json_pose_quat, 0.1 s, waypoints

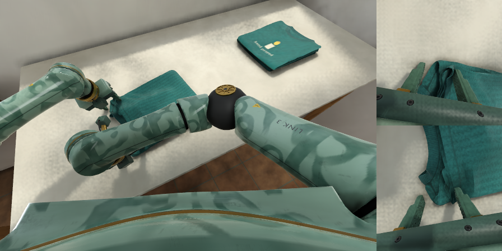R 314 178 821, 31 -4 -95, 48 -85 19, 58. L 521 286 822, 35 -7 -93, 47 -85 24, 54. Base. Camera 147 -4 1309, 47 -2 -88, -5 -100 0
{"right": {"position": [0.314, 0.178, 0.821], "rotation": [0.060, 0.952, 0.263, 0.147], "gripper": 0.058}, "left": {"position": [0.521, 0.286, 0.822], "rotation": [0.082, 0.948, 0.261, 0.161], "gripper": 0.054}, "base": [0.000, 0.000, 0.000]}

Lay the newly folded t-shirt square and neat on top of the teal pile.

{"right": {"position": [0.315, 0.178, 0.820], "rotation": [0.057, 0.952, 0.263, 0.145], "gripper": 0.054}, "left": {"position": [0.521, 0.287, 0.819], "rotation": [0.073, 0.950, 0.260, 0.159], "gripper": 0.055}}
